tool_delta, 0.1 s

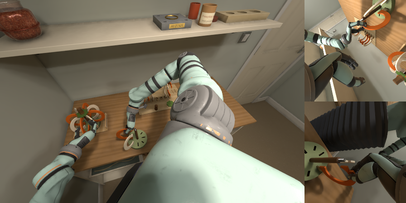R -143 583 295, -50 86 -9, 14 -2 -99, 2, tips 13 30 105, 17 44 106, 3 45 104. L -292 444 240, -55 25 79, -82 -2 -57, 35, tips 12 -15 104, 18 -63 105, 3 -63 105. Base. Head -57 49. Camera 749, 0 76 65, 100 0 0

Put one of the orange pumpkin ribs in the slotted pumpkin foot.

R500500500498500499498t502510497i500497498m500498499 L500500500500500500501t500500500i500500500 B500500500
